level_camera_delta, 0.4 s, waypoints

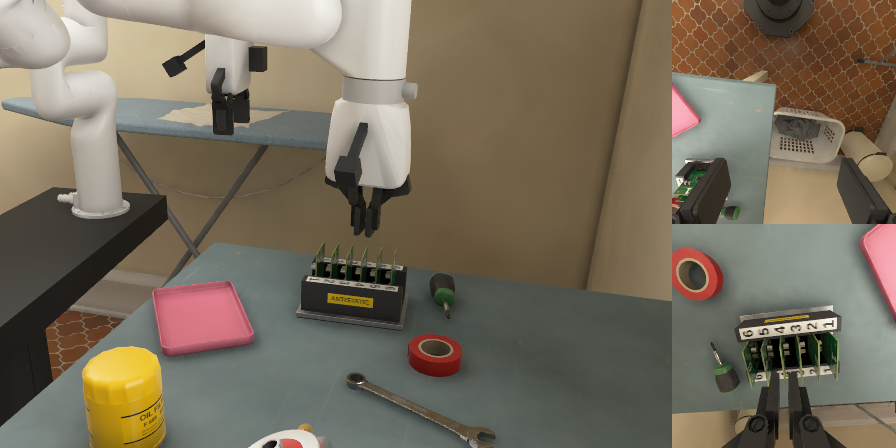R 48 268 754, -1 100 0, -95 -1 31, 8. L -161 199 994, 0 100 0, 12 0 99, 89. Camera 405, 1 35 94, 100 -3 0

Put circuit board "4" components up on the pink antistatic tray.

R503509501500487500501 L500500500
